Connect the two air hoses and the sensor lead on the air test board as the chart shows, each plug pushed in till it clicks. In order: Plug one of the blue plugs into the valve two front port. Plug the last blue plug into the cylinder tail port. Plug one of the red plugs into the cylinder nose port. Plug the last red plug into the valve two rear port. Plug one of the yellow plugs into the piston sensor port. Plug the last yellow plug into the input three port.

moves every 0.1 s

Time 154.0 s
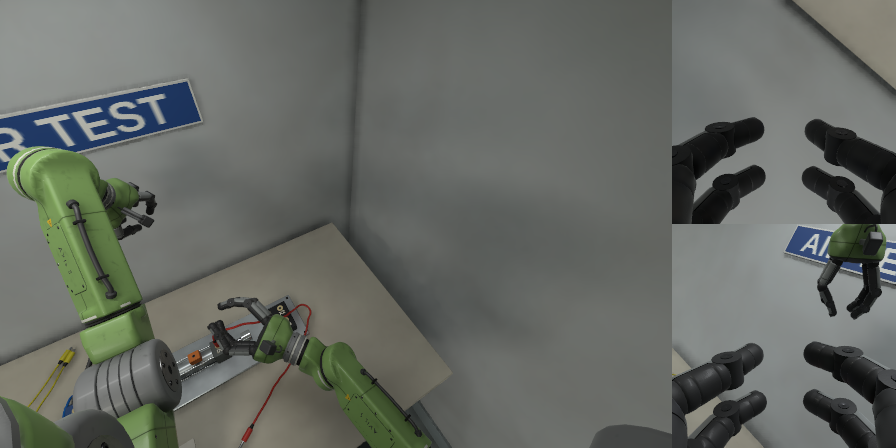C547 R439644318406481527533450580026t518479646i518521646m482521646r482479646e550642243 L385614364478582552459541418026t518521646i518479647m482479647r482521647e433607277

R475526465500472492500 L441488470509478490500
R480531466499472490500 L443488466509479491500
R486534467497473488500 L445486462510480492500
R492537469496474485500 L447485459510481493500
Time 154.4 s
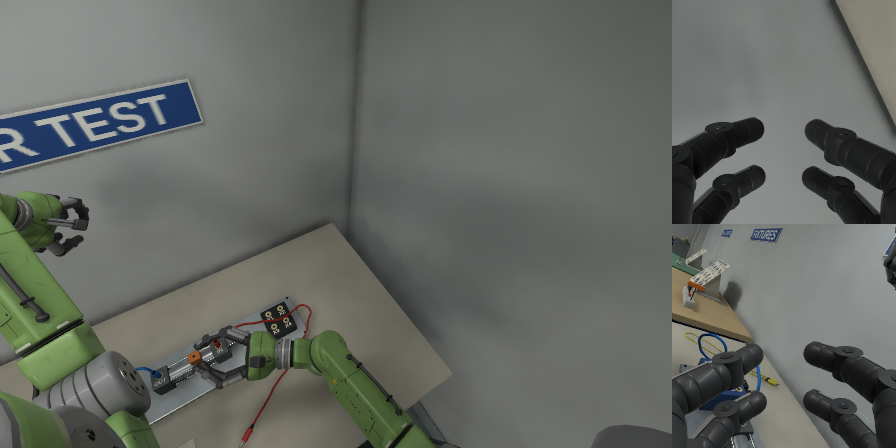C547 R431658303401495490494451587026t518479646i518521646m482521646r482479646e543641251 L361609350473578556491556418026t518521646i518479647m482479647r482521647e425605272

R499540472496475483500 L450485456510482493500
R505542475496476481500e489495515 L452484454510482494500e481501485
R512543478495476478500e482491526 L455484451510482495500e482503484
R519542482495477476500e481489528 L458484449510482495500e485501482
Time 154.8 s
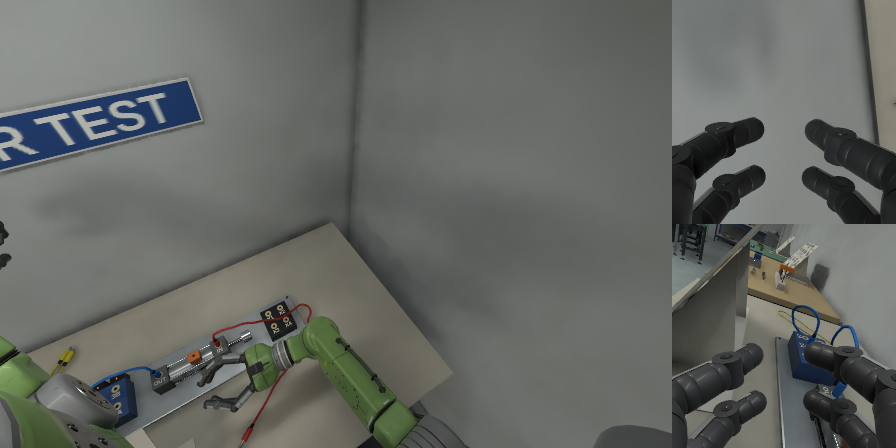C547 R434676292412520457453464581026t518479646i518521646m482521646r482479646e536639260 L341603331465573559517567428026t518521646i518479647m482479647r482521647e417604265

R526540486496478475500e481486528 L461483446510483496500
R531539488496480474500 L465485445510484496500
R532532492497483475500 L472485449509485497500
R531525495498486478500 L479487457508488498500
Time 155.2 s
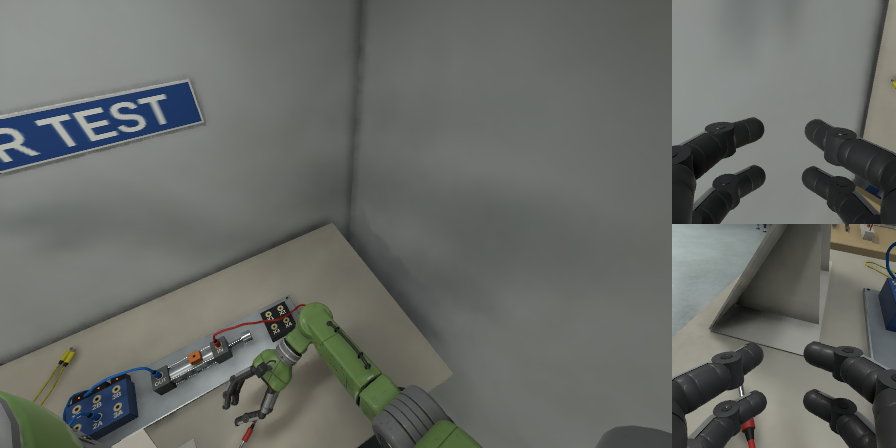C547 R447692287437543436426489566026t518479646i518521646m482521646r482479646e530634270 L327597309456566560536575444026t518521646i518479647m482479647r482521647e413603256

R524517498499490484500 L487490469505491499500
R517510500500493489500 L492494480503494499500
R509505500 L497497490
R503501500500499498500
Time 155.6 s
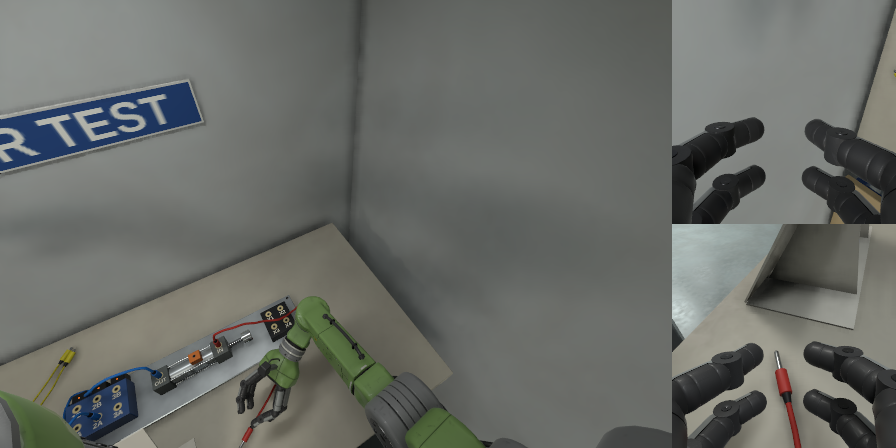C547 R453696287448550431420500560026t518479646i518521646m482521646r482479646e527632274 L323595302453565560540576449026t518521646i518479647m482479647r482521647e412602253

hold
hold
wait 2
R501500499 L502498498
R500501499
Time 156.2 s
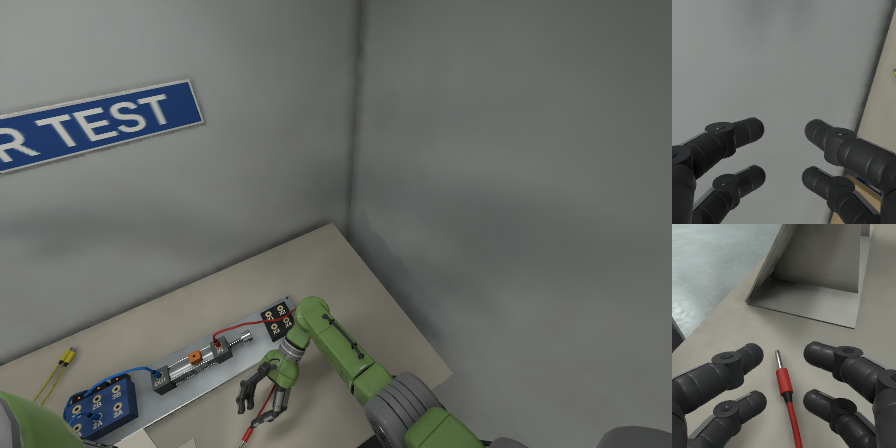C547 R453696287448550430420500560026t518479646i518521646m482521646r482479646e527632274 L323595302452565560540576449026t518521646i518479647m482479647r482521647e412602253

L502498498
hold
hold
R501500498
R498504495
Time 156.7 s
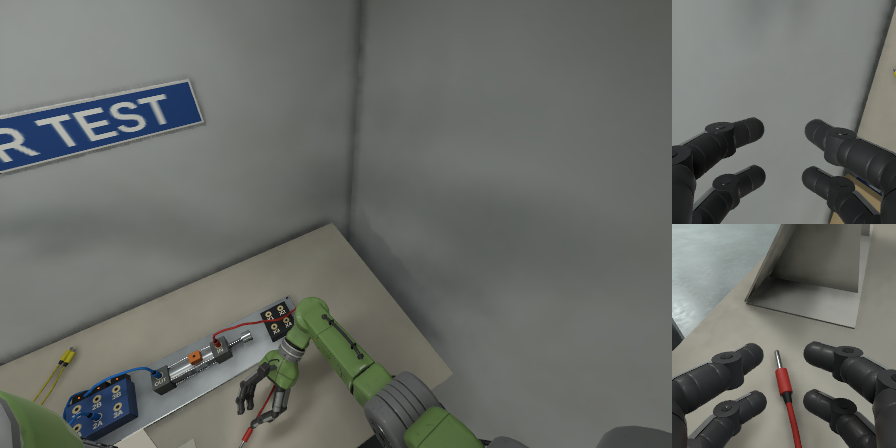C547 R453697287448550431420500560026t518479646i518521646m482521646r482479646e527632275 L323594302452565560540576449026t518521646i518479647m482479647r482521647e412602252

R495509491
R494511489500499500500
R494511489
R494514488
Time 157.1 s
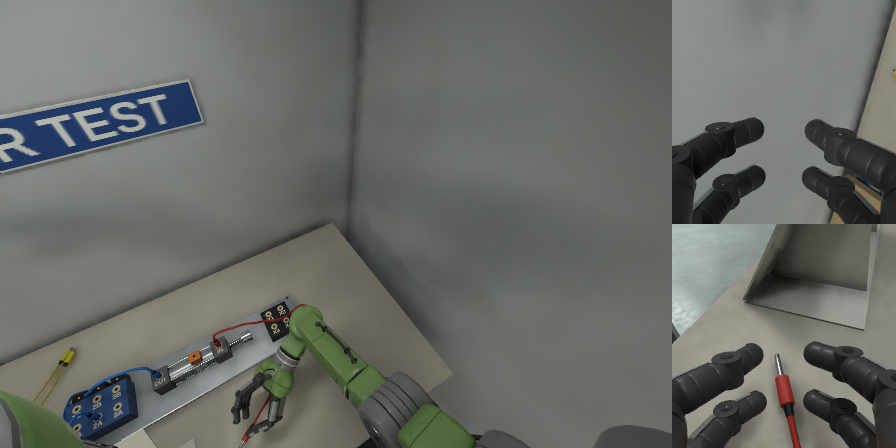C547 R450702283449550430419500559026t518479646i518521646m482521646r482479646e525632275 L323595302452565560540576449026t518521646i518479647m482479647r482521647e412602252

R494517488501499501500
R495516489
R497512493
R499509496
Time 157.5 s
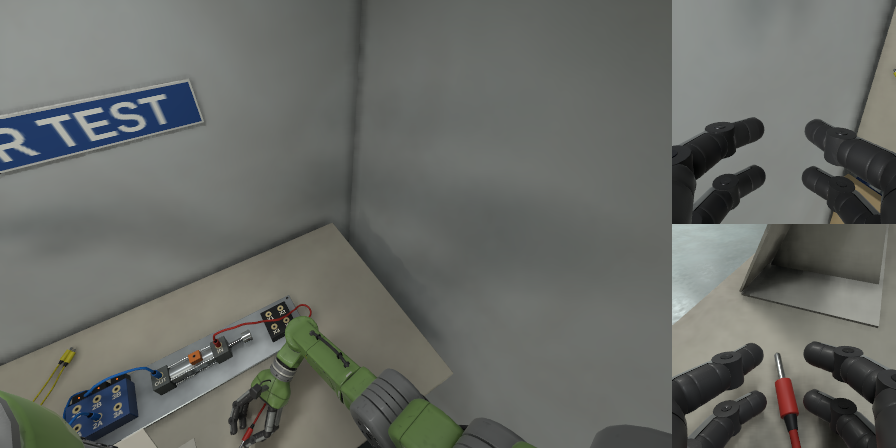C547 R448708279450550429418499558026t518479646i518521646m482521646r482479646e522633276 L323595302452565560540576449026t518521646i518479647m482479647r482521647e412602253

R499506498 L502499499
hold
hold
hold
hold
